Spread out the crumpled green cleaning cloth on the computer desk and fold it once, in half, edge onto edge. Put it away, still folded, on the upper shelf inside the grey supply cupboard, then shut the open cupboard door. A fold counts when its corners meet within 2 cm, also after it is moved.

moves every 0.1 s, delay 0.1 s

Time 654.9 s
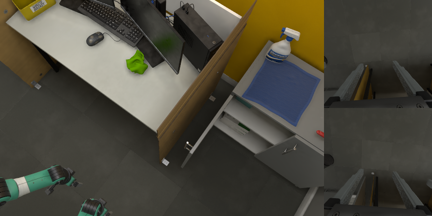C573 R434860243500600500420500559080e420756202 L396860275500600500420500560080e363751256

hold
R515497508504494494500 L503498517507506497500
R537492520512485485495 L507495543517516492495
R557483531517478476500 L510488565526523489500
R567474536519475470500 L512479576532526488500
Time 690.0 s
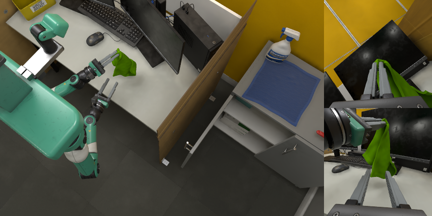C573 R436860403541509591591502459040e416848285 L448823425582473550556555439005e341851371

R480516499491504503500
hold
R498502499
hold
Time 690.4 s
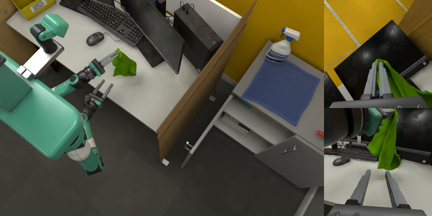C573 R430865402545519587589500454040e420849291 L448823425582472550556555439005e341851371

hold
hold
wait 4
R507502511500500499494
R513503521501500499500
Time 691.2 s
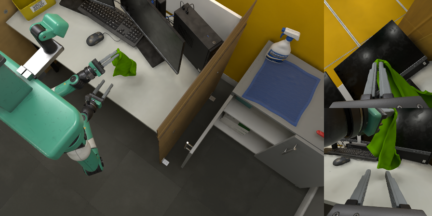C573 R430865402545519587589500454040e420849291 L448823425582473550556555439005e341851371

R516504528
R515503528
R515502527
R515501525
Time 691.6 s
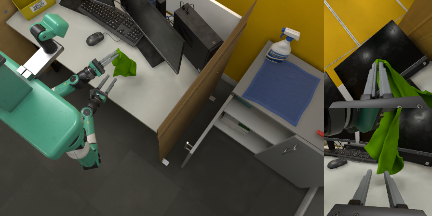C573 R435867412545518588589500454034e416851297 L448823425582473550556555439005e341851371

R510501517
R505500508
R501500501500500500500
R500500500500500500466
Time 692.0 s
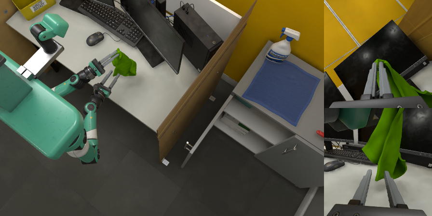C573 R438867417545518588589500454034e415851303 L448823425582472550556555439005e341851371

hold
hold
hold
hold
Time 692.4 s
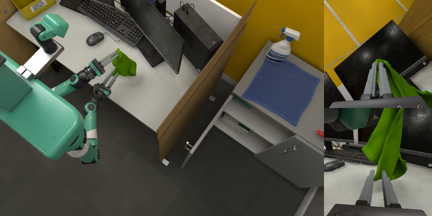C573 R438867417545518588589500454012e415851303 L448823425582472550556555439005e341851371

hold
hold
hold
hold
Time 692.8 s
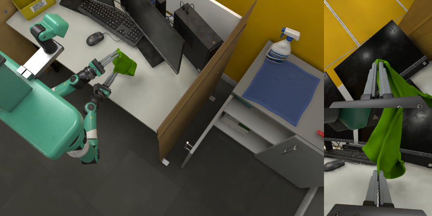C573 R438867417545518588589500454003e415851303 L448823425582472550556555439005e341851371

hold
hold
hold
hold
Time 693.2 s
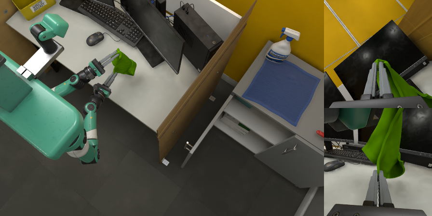C573 R438867417545518588589500454003e415851303 L448823425582472550556555439005e341851371

hold
hold
hold
hold
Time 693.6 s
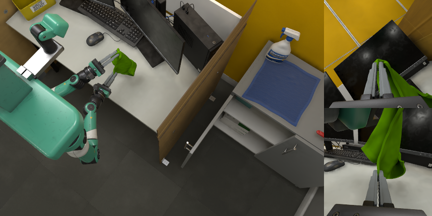C573 R438867417545518588589500454003e415851303 L448823425582472550556555439005e341851371

hold
R507485502506498500500 L492497504498503497500
R514470503512496500500 L484494508497505494500
R518459503517495500500 L478492510496507493500
R518456500518494499500 L477493510495508493500
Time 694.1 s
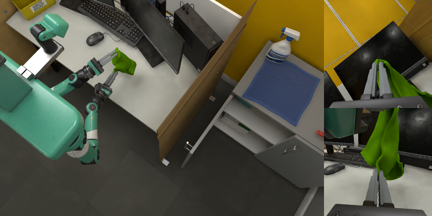C573 R440862418543512589590503456003e414851302 L445822426583471548556553436005e340851370

R516455497517493499500 L475494508494509493500
R515456493516491498500 L474496507493509495500
R513457490515491497500 L473498504492510496500
R510459487513490496500 L473501503491510497500
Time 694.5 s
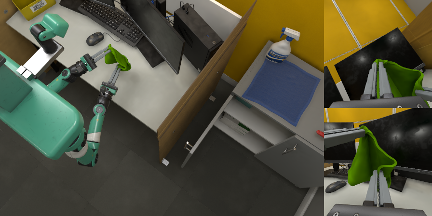C573 R446847417535493593593510466003e413851300 L437820429585467541553543427005e335851368

R507463483510489495500 L471504500490511498500
R503468480508487494500 L470507498489511499500
R500475478504487494500 L470511495487511501500
R497482477502487494500 L471513493486510502500
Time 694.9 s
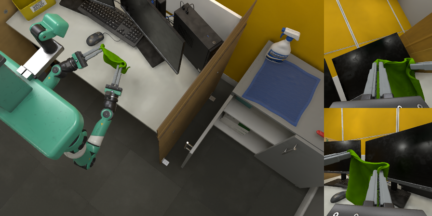C573 R449834412522479595598508480003e409851298 L426822429589470534543533416005e331851364

R494491477498488495500 L473516491485509503500
R493500477495488496500 L475517490484508504500
R491506476493490498500 L477517487485507504500
R490509475493491498500 L478516485486506504500
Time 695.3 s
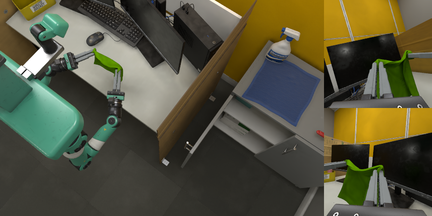C573 R448830403506479598600502495003e405850297 L416827426594479528532518407005e329850357

R487509474494493499500 L477515482489505503500
R485509473495493499500 L476513479490505503500
R482508471496494499500 L476511476493505502500
R479507469497495499500 L476509472495504502500
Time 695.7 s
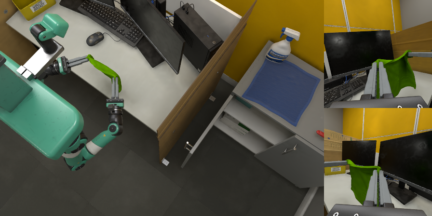C573 R444833394496487599600500504003e398849297 L408832420596487524525504403005e328849349

R477507467498496500500 L475508469497503501500
R475506465499497500500 L474507466499503500500
R474506464500497500500 L474506465500503500500
R474505465500497500500 L474505465
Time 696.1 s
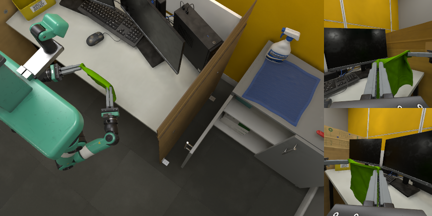C573 R436836382492490599600500508003e386845297 L399836409597490521521500402005e332845337

R480503474501497500500 L481503474501502500500
L490502486
R496500496
L500500499
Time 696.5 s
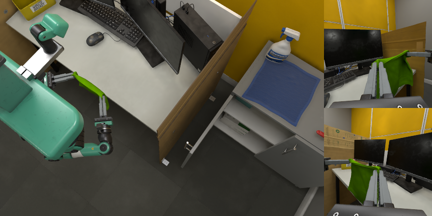C573 R428837372489490599599500511003e376841306 L391837400598490519519500402005e344841330

hold
L500500500
hold
hold
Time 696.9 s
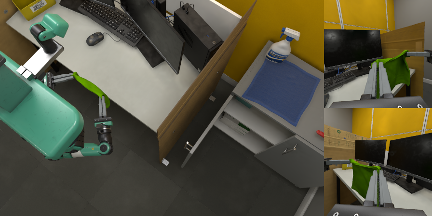C573 R428837372489489599599500511003e376841307 L391837399598490518518500402005e344841331

hold
hold
hold
hold
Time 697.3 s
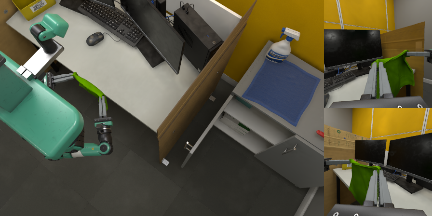C573 R428837372489489599599500511003e376841307 L391837399598490518518500402005e344841331

hold
hold
hold
hold
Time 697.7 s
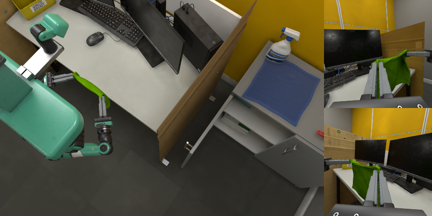C573 R428837372489489599599500511003e376841307 L391837400598490518518500402005e344841331

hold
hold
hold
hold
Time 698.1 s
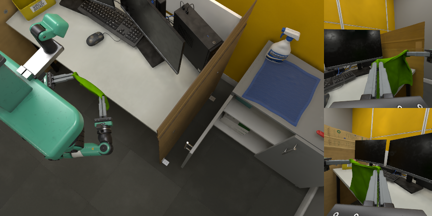C573 R428837372489489599599500511003e376841307 L391837400598490518518500402005e344841331

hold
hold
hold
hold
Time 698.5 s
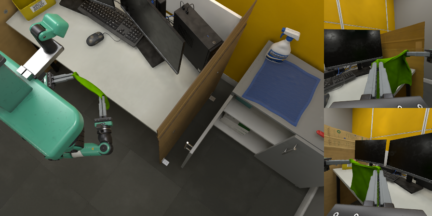C573 R428837372489489599599500511003e376841307 L391837399598490518518500402005e344841331

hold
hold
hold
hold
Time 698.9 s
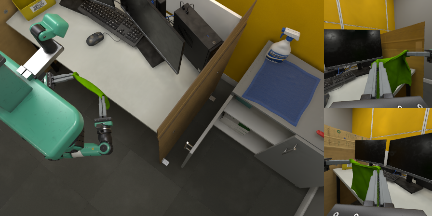C573 R428837372489489599599500511003e376841307 L391837399598490518518500402005e344841331

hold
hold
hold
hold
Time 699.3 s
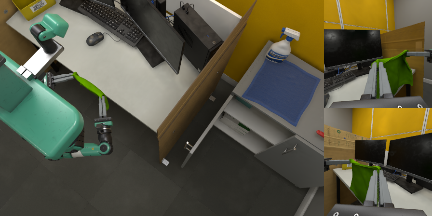C573 R428837372489489599599500511003e376841307 L391837399598490518518500402005e344841331

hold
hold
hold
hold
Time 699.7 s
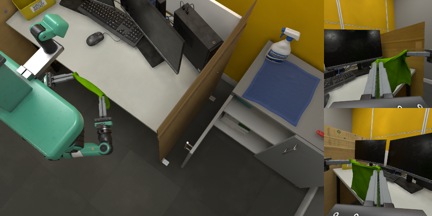C573 R428837372489489599599500511003e376841307 L391837400598490518518500402005e344841331

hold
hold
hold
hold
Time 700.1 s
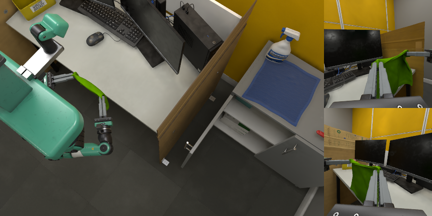C573 R428837372489489599599500511003e376841307 L391837400598490518518500402005e344841331

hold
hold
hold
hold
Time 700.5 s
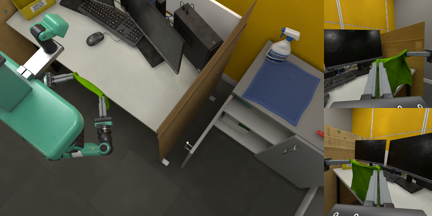C573 R428837372489489599599500511003e376841307 L391837400598490518518500402005e344841331

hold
R500520500494499499500 L500519500498501506500
R501539500487498498500 L500539500497502512500
R501553501483497497500 L500552501497502517500
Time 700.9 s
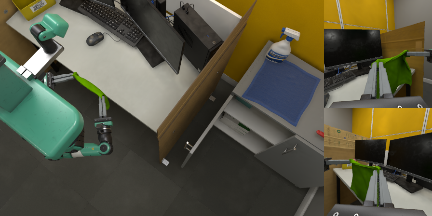C573 R428839372489491599599500511003e376841307 L391839399598491518518500402005e344841331

R502554502481497497500 L502554503497503518500
R506550507481497497500 L505550508497503519500
R510545513480497497500 L509545514497503520500
R516538521479497497500 L515538522497503521500
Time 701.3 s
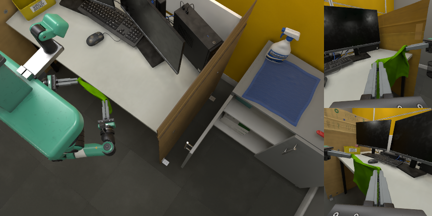C573 R429857373485512598599500515003e380843305 L392857401598512515515500401005e341843334

R521532527479497496500 L520532528497503521500
R525527533481498496500 L524527533498503519500
R527523536483498496500 L526524536498502517500
R528521537485499497500 L527522537499501515500
